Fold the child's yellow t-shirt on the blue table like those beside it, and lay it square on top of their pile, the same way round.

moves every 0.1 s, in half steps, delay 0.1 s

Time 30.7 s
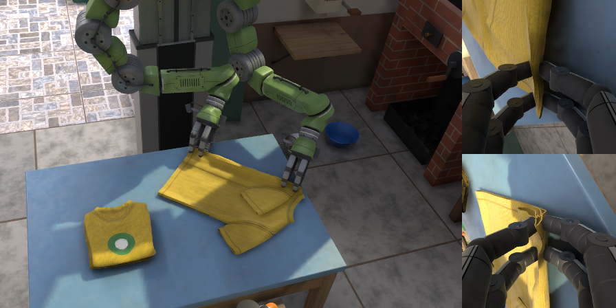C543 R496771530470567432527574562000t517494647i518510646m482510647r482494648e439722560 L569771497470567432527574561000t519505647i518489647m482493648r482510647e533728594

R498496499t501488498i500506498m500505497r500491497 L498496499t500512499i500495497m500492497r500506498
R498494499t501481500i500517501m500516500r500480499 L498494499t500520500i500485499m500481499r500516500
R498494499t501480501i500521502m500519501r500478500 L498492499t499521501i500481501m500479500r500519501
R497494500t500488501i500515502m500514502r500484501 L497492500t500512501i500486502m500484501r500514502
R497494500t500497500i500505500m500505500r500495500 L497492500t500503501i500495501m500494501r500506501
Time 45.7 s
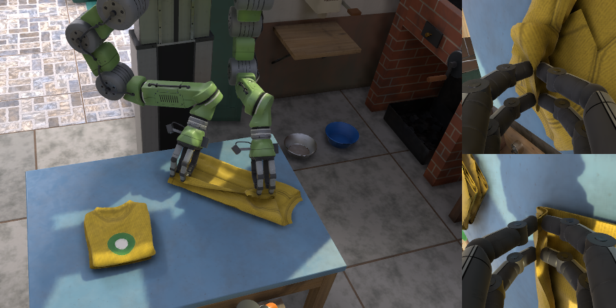C543 R484770501472572436529570566000t518494647i518510647m482508646r482492648e428732564 L547766487511572431490569571000t518503647i518488647m482490647r482506647e531742604

hold
hold
L500500500
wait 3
L497500498
R499502502 L496502492
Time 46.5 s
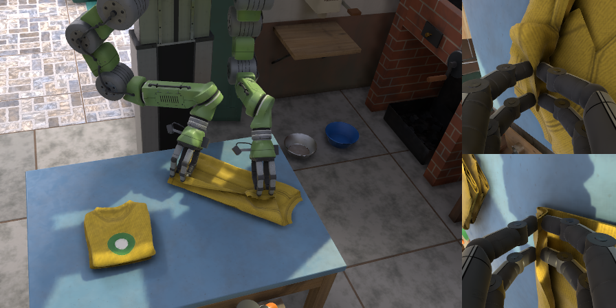C543 R484770501471571436529571565000t518494647i518510647m482508646r482492648e428732563 L547768487510571430490571570000t518503647i518488647m482490647r482506647e530742605

L494504491
R500502500 L494504491
L494502491500502500500
L496502492
hold
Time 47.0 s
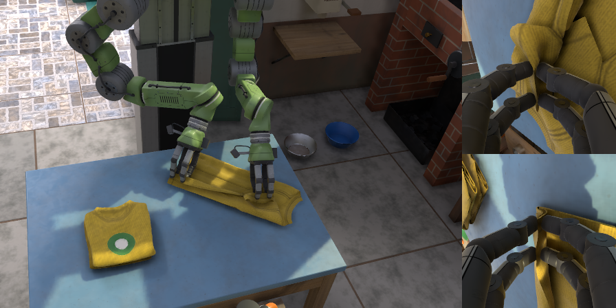C543 R484771501471571436529571565000t518494647i518510647m482508646r482492648e428732563 L546769485510571430490571570000t518503647i518488647m482490647r482506647e531742603

L498500499
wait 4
Rt500529481i500460473m500462473r500540470 L500498500t501472481i500541472m500540472r500462471
R498498499t500512491i500479488m500481488r500521486 L501496498t501490492i500523488m500521488r500481488
R498496499t500493498i500502498m500504499r500497497 L500496497t501510499i500500498m500498498r500505498
R497494498t500488499i500510500m500511500r500489499 L500494497t501515500i500493500m500490500r500512500
R497494498t500488500i500513501m500514501r500488499 L500494497t501516500i500489500m500488500r500514500
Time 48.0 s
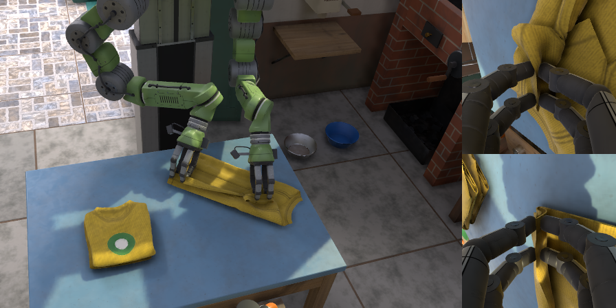C543 R484770501471571435529571565001t518491646i518508645m482508645r482491647e428732563 L546768484509571430490571570000t518506646i518490646m482491646r482508646e531742602

R498494499t500492501i500510502r500490501 L501492498t500510501i500491501m500490501
R500494503t500498501i500503501m500504501r500496501 L499494502t500503500i500497500m500497500r500504500
R502496504r500500501 L498496506t500499500
R505498511t500501500i500499500m500499500r500501500 L498498513t500497499i500505499m500505499r500495499
R505498516 L497498518t500493498i500511497m500511497r500489497
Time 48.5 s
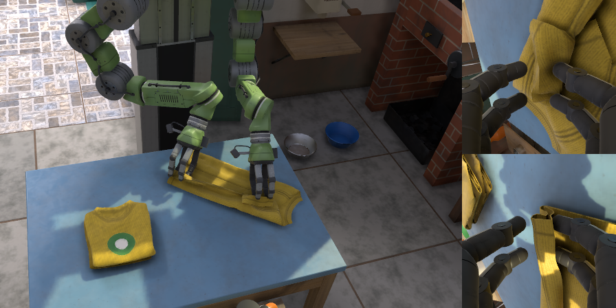C543 R483769500471571435529571565023t518480647i518520647m482520647r482480647e428732563 L546767484509571430490571570024t519520647i518481646m482480646r482520646e531742602

R509498521m500499500 L496500522t500490496i500515494m500515494r500485494
R510498524 L496500526t500502501i500496501m500497501r500503501
R510500527 L496498529
R512498528 L495498531r500510504
R512496528 L495494531
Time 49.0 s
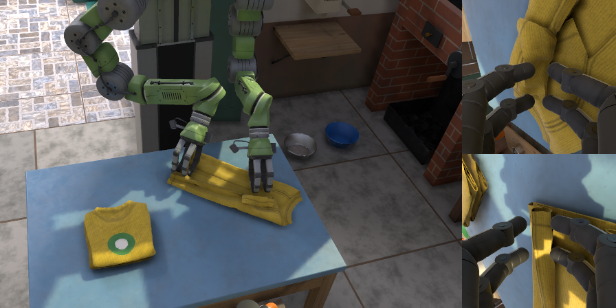C543 R486769506471571435529571565022t518481647i518519647m482519647r482481647e429731562 L545767489509571430490571570016t519517646i518485645m482486645r482514645e530742607

R512492528 L495492531
R512490528 L496490529m500499500
R513484527 L497484528
R509476521507500497500 L497476525506500502500
R505468516514500495500 L496468519513500502500
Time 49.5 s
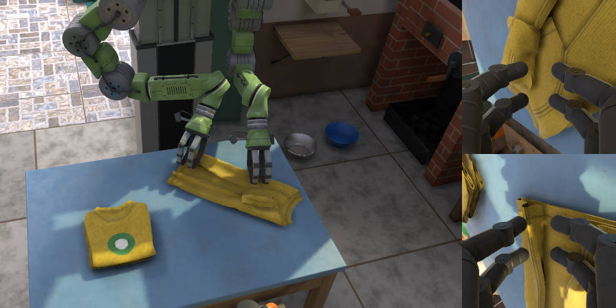C543 R489766513471571435529571565022t518481647i518519647m482519647r482481647e431729561 L544765497509570430490571570022t519519647i518481646m482481646r482519647e530740615

R503460510519502491500 L499460509520500502500
R502456504523502489500 L499458502526500504500
R500456497525500489500 L500456497529500504500e510492415
R497456493525500489500 L501456496528500503500
R496462495521500491500 L500462493523500502500
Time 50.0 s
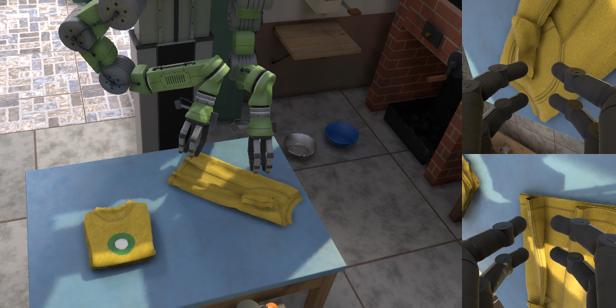C543 R490757515477583449534556576022t518481647i518519647m482519647r482481647e431724562 L544755500507582444488557582022t519519647i518481646m482481646r482519647e531738604

R496472495515500493500 L502470494518500503500
R498484499 L501482498510500503500
L500494500504500501500
hold
hold
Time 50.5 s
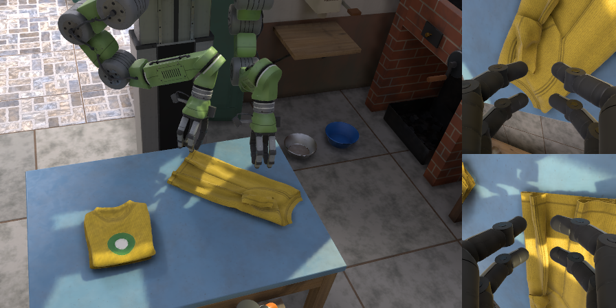C543 R490751515482589458536545581022t518481647i518519647m482519647r482481647e432720562 L544749499506589455487545588022t519519647i518481646m482481646r482519647e532734592

R500500497504500498500t500497500i500503500m500503500r500497500 L499498494503500500500t500503500i500497500m500497500r500503500
R500500490510500497500t500492500i500508500m500508500r500492500 L498498486509502501500t500508500i500491500m500491500r500509500
R499500484514500495500t500492500i500508500m500508500r500492500 L496498478514504501500t500513500i500486500m500486500r500514500
R500500483517500493500m500506500r500494500 L497502473519504501500t500515500i500484500m500484500r500516500
R500500480519500491500 L497502470522504501500t500511500
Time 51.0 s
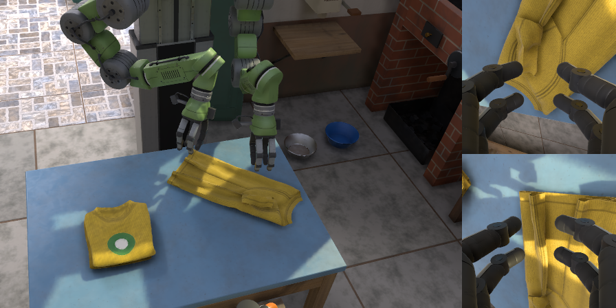C543 R490751513483592464537540584035t518474647i518525647m482525647r482475647e433720563 L544749496505592460489540591038t519527647i518474647m482474646r482526647e533732586

R500502480520500490500 L497502470522506501500
R499502482520500490500 L496502472522506501500m500497500
R499504482521500491500 L494502474523506502500
R499504482521500491500 L496504475523506502500
R499504484520500490500 L498506476522506501500
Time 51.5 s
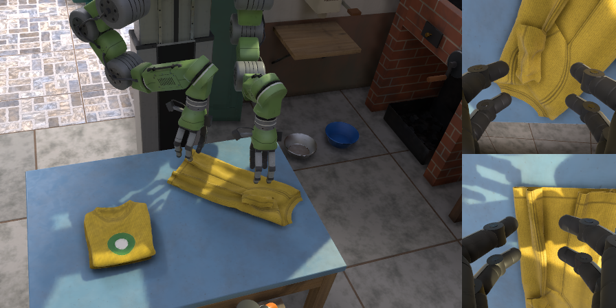C543 R490752508491598482540520589039t518472647i518527647m482528647r482472647e438720561 L543751489502598480493520598059t519538647i518463646m482462646r482537647e534724570

R499504484520500490500 L498506479522506501500
R498506486521500491500 L497506480522506501500
R498508486521500491500 L497508480523504502500
R497510488520500490500 L497510483523504502500
R497508488520500490500 L498512486523506502500
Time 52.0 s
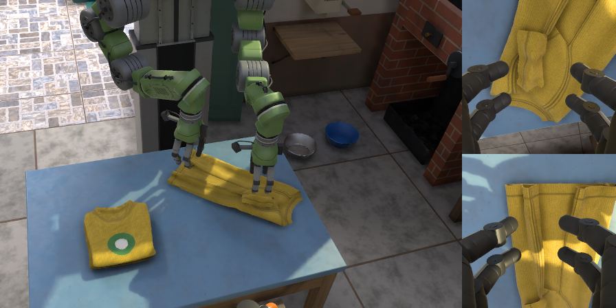C543 R490754504500600501541499591039t518472647i518527647m482528647r482472647e442718557 L542753484501600501498499600059t519538647i518463646m482462646r482537647e535714556

R495510489521500491500 L499514487522506501500
R496514492521500491500 L498514489522506501500
R496520492520500490500 L500518490522506501500
R496526492520502490500 L499526492523504499500
R495534494519502491500 L497534493521504498500
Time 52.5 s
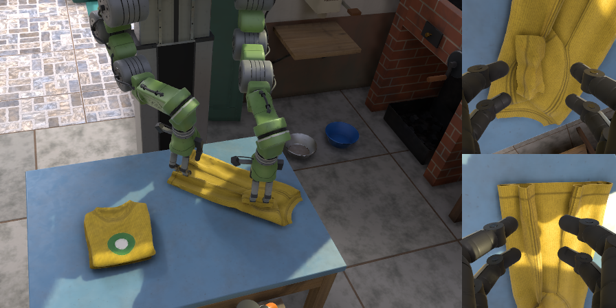C543 R490758502509598520539478589039t518472647i518527647m482528647r482472647e445716552 L542757480500597522503478597059t519538647i518463646m482462646r482537647e536705543

R495538496515500493500 L498536496516504499500
R497536500508500496500e503514490 L500534500507502500500
R501532506504500498500 L501530506
R503524507 L501522508500500500500
R502512504 L499512504
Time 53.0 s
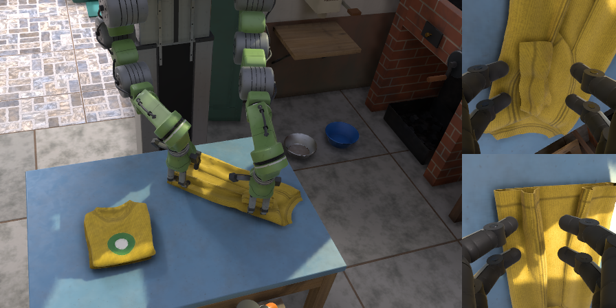C543 R489767501514594532538465586039t518472647i518527647m482528647r482472647e445719549 L542766479501594534505466594059t519538647i518463646m482462646r482537647e536706535

hold
R499500502 Le500464500
L500498503
hold
hold
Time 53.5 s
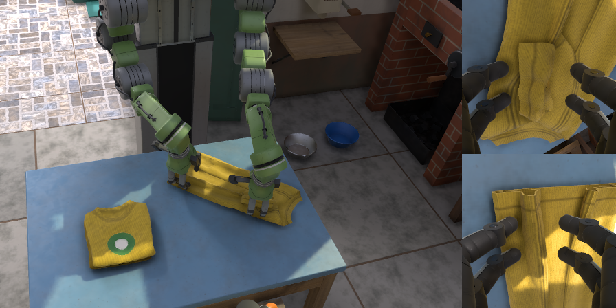C543 R489769501514594532538465586039t518472647i518527647m482528647r482472647e445721549 L542768480501594534505466594059t519538647i518463646m482462646r482537647e536707535

R502500504 L500498507
R503500507 L499498512
R503500510 L500498517
R503500512 L502498521e500496517
R505500514 L501498526
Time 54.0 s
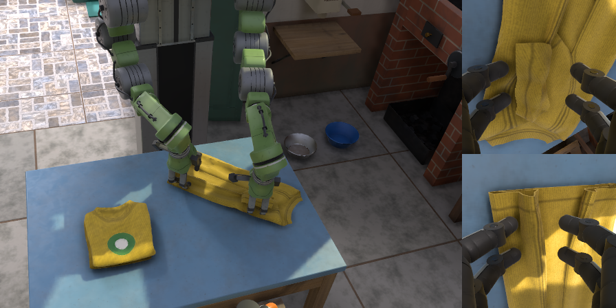C543 R490769502514594532538465586039t518472647i518527647m482528647r482472647e445721550 L542768482501594534505466594060t519538647i518462646m482462646r482537647e536707537

R505498514 L501498526
R505500516 L502498528
R507498515 L501494526
R507498515 L500496527
R505498514 L501496526
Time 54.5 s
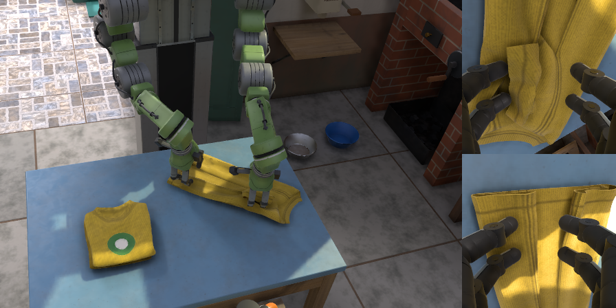C543 R491769505514594532538465586039t518472647i518527647m482528647r482472647e444722552 L542767488501594534505466594060t519538647i518462646m482462646r482537647e536707544

R505500514 L503496527
R505500514 L501496526
R507498515 L501498526
R505498516 L501498526
R504500515 L500500527
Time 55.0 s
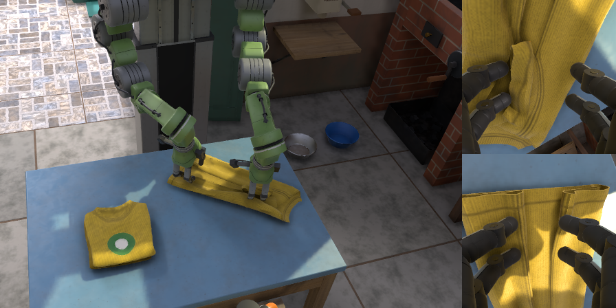C543 R493769509514594531538466586039t518472647i518527647m482528647r482472647e444723554 L542766494501594534505466594060t519538647i518462646m482462646r482537647e535708550

R505500514 L500500527
R505498514 L503500527
R505498514 L503498527
R505498514 L500498527
R505496514 L500498527
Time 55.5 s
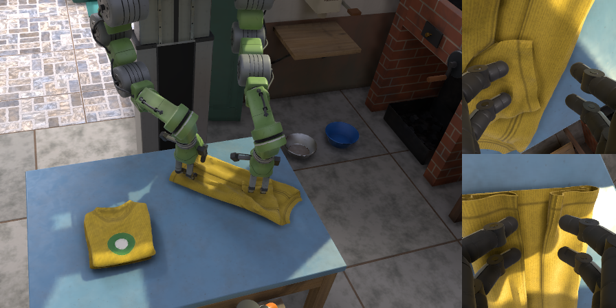C543 R494769512514594532538465586039t518472647i518527647m482528647r482472647e443723555 L543766501501594534505466594060t519538647i518462646m482462646r482537647e535708556

R503494512497500500500 L501498526498500499500
R503490510493500503500 L501496523496500499500
R504484508491500506500 L499490522490500500500
R504476508488500506500 L500482520484500501500
R503472507485500507500 L501478516484500501500
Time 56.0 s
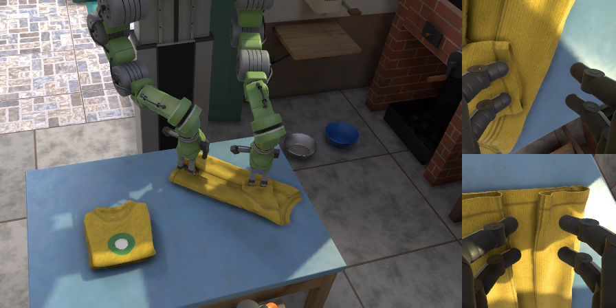C543 R495767514512595528539470587039t518472647i518527647m482528647r482472647e442723557 L543766507501595530505470595060t519538647i518462646m482462646r482537647e535709564

R499472504484500508500e496496505 L500476510484502501500e499498536
R500474503484500508500 L499476504483506503500e498502530
R500476503485500507500 L500476503483508503500e499512529
R499476502485500507500 L500476500484508501500e500518524
R500474500484500505500 L499476502484506501500e499516522
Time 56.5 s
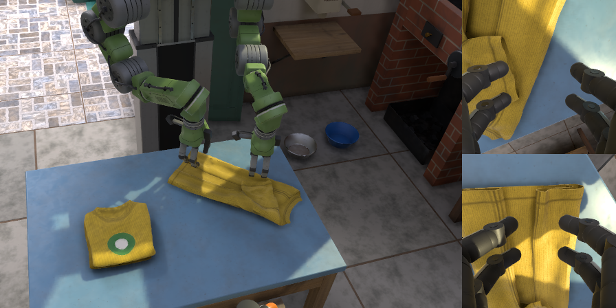C543 R495760515506599514541484590039t518472647i518527647m482528647r482472647e441722559 L543760508501599515509485598060t519538647i518462646m482462646r482537647e534711574

R500474500485500507500e491472509 L499476502484506501500e499518519
R500476500486498505500 L500478500486506502500
R498482499489500505500 L500482500489506502500
R497490500492500504500 L500490500492504501500
R499492502 L500492500
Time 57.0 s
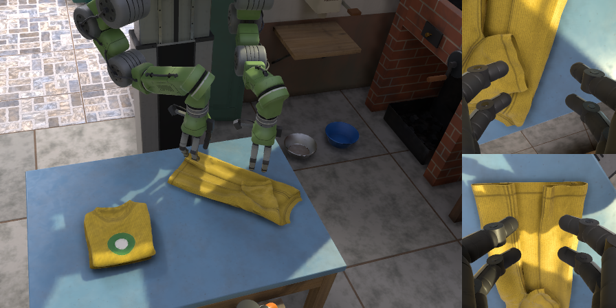C543 R495755514501600502541498591039t518472647i518527647m482528647r482472647e439717560 L543754508500600502515498599060t519538647i518462646m482462646r482537647e534715579

hold
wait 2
R499500502 L499500502
hold
R499500502e500504500 L499500502e500496503
Re500502500 Le499494504
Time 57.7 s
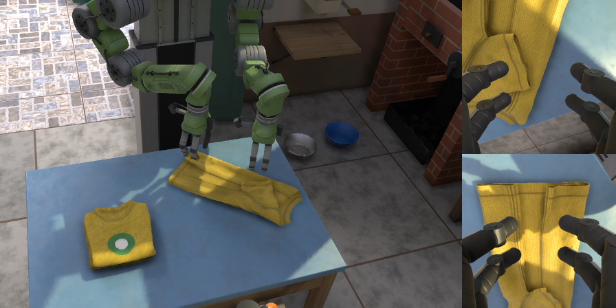C543 R495754514500600500541500591039t518472647i518527647m482528647r482472647e439716560 L543754507499600500515500599060t519538647i518462646m482462646r482537647e534715580

L499500502
hold
hold
R500500500e500498500 Le500500503
Re499496502
